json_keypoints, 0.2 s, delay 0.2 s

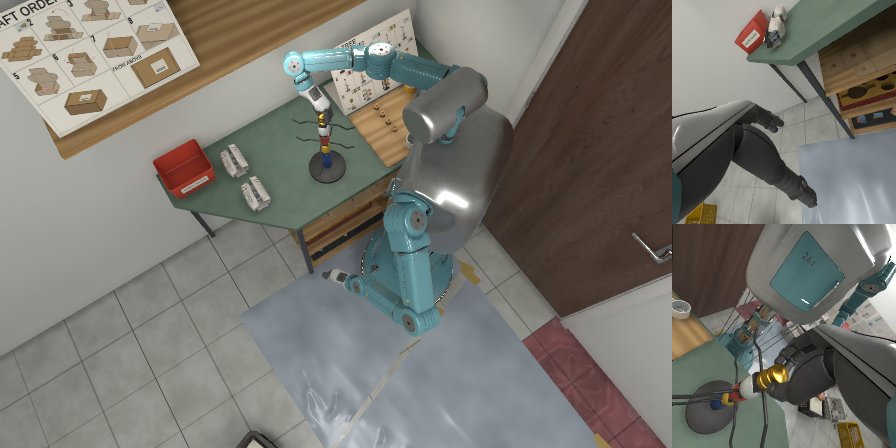R 475 -68 1166, 0 0 -100, -94 35 0, 26, tips 16 26 124, 24 68 126, 6 67 126. L 189 360 800, 0 0 -100, -100 0 0, 96, tips 15 12 123, 21 -106 124, 4 -106 125. Base. Camera -52 740 2586, 19 -31 -93, -89 -46 -3
{"right": {"points": [474.1, -67.8, 1286.4, 496.1, -75.6, 1166.5, 453.1, -59.5, 1166.3], "thumb": [15.5, 26.4, 124.3], "index": [23.9, 67.7, 125.6], "middle": [6.5, 67.0, 125.8]}, "left": {"points": [189.1, 359.9, 920.3, 130.9, 359.9, 800.4, 246.9, 360.0, 800.2], "thumb": [15.2, 12.0, 123.1], "index": [21.2, -105.7, 124.2], "middle": [4.1, -106.2, 125.3]}, "base": [0.0, 0.0, 0.000]}

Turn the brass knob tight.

{"right": {"points": [475.1, -68.9, 1286.2, 483.7, -81.7, 1166.3, 467.4, -56.5, 1166.2], "thumb": [17.1, 42.5, 120.1], "index": [23.1, 58.3, 123.4], "middle": [5.7, 59.2, 122.2]}, "left": {"points": [189.1, 359.7, 920.4, 130.9, 359.7, 800.5, 246.9, 359.8, 800.3], "index": [21.2, -105.6, 124.3], "middle": [4.1, -106.1, 125.3]}, "base": [0.0, -0.1, 0.000]}
